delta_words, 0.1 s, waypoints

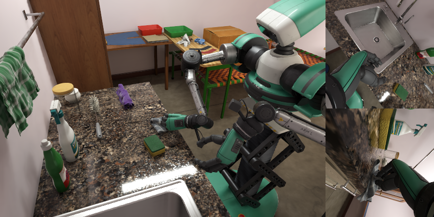R 19 655 812, -30 50 82, -95 -7 -31, 1, tips 15 37 124, 20 53 126, 3 53 125, -13 53 122, -29 55 110. L 111 484 456, -67 57 47, 15 -51 85, 40, tips 15 -19 125, 21 -74 125, 4 -75 125, -13 -75 121, -27 -77 109. Base. Camera 826, -1 57 82, 100 1 0

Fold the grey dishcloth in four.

R up 1 away 1 tipaway 0 open 42t500480500i500525499m501523500r501517499l501521499 L right 0 tipaway 0 open 1t500500500i500500500m500500500r500500500l500500500 B500500501
